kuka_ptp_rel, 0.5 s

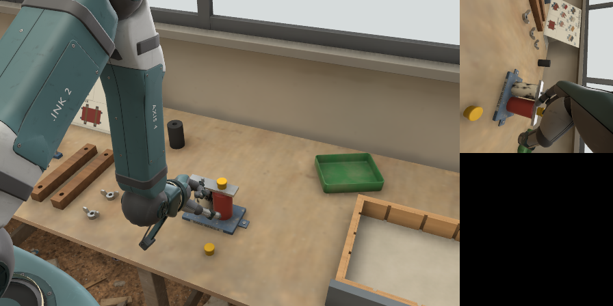R joints -2 51 136 -65 -61, 519 -10 116, 53 -51 -68, 70 72 0, 42, tips 15 8 124, 15 85 125, 6 43 74. Torso joints 778. Camera -24 -341 737, 71 36 -61, 44 -90 -2

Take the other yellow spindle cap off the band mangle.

PTP_REL {A1 -1.17, A2 -3.55, A3 -6.75, A4 10.34, A5 -0.13}
GRIP(42.0)
